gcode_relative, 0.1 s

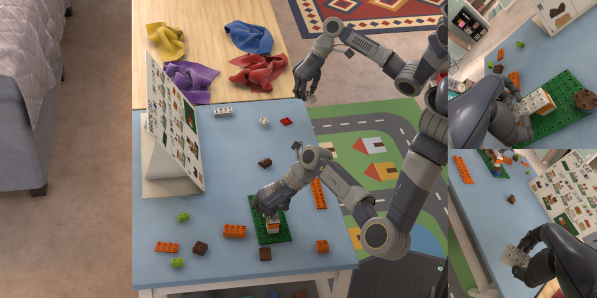R 495 -254 871, 0 0 -100, 52 85 0, 25, tips 15 26 124, 22 67 125, 6 67 125, -10 43 56, -22 42 51. L 475 245 806, 0 0 -100, -88 -47 0, 16, tips 17 -25 107, 18 -67 108, 7 -45 62, -10 -43 56, -22 -42 51. Base. Camera 182 1436 2138, 26 -70 -66, -94 -33 -1

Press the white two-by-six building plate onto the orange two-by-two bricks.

T1 G91 G1 X0.0 Y0.0 Z0.0 A0.0 B0.0 C0.0 S10.7
T2 G91 G1 X0.7 Y0.2 Z0.3 A0.0 B0.0 C0.0 S1.1
T2 M100 (thumb) -0.1 1.3 0.8
T2 M100 (index) -0.1 -1.8 1.5
